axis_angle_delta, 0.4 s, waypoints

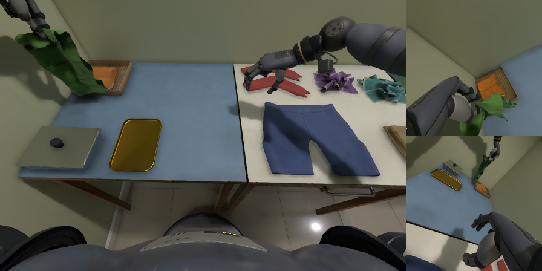R 559 -191 123, 4 13 -99, 26 96 14, 60, tips 15 9 124, 24 84 125, 6 84 125, -10 40 66, -22 39 59. L 616 450 272, -8 -2 -100, -97 -22 9, 0, tips 16 -36 125, 25 -49 125, 7 -47 126, -10 -43 56, -22 -42 51. Base. Head 0 57. Camera 120 0 506, 54 0 -84, 0 -100 0

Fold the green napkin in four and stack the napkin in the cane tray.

right position: 0.0 0.0 0.0; gripper: 6.1; thumb: 0.0 0.0 0.0; index: 0.0 0.0 0.0; middle: 0.0 0.0 0.0; ring: 0.0 0.0 0.0; little: 0.0 0.0 0.0
left position: -0.2 0.9 -1.5; rotation: 0.01 0.01 -1.00 1.0; gripper: 0.0; thumb: 0.1 -2.4 -1.0; index: -0.4 1.0 -0.5; middle: -0.2 1.1 -0.6; ring: 0.0 0.0 0.0; little: 0.0 0.0 0.0
base: 0.0 0.0 0.0
